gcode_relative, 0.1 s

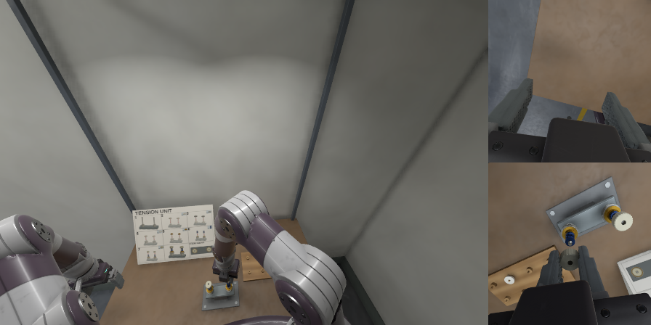R 329 -19 185, 0 0 -100, 39 92 -1, 25. L 380 429 237, 0 0 -100, 0 -100 0, 94. Base. Camera 29 -18 959, 81 -19 -56, -23 -97 0

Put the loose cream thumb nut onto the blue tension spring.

T1 G91 G1 X-0.5 Y-0.8 Z-9.7 A0.0 B0.0 C0.0 S18.7
